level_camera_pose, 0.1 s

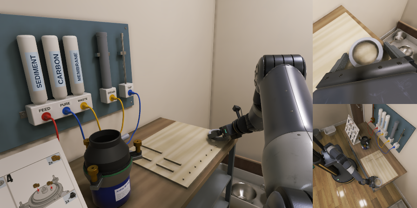R 298 429 869, -38 57 73, 89 0 46, 110. Base. Camera 457, -1 29 96, 100 4 0
R575607467462557573589500546110 B500500500

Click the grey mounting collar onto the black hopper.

R574607467462557573589500546070
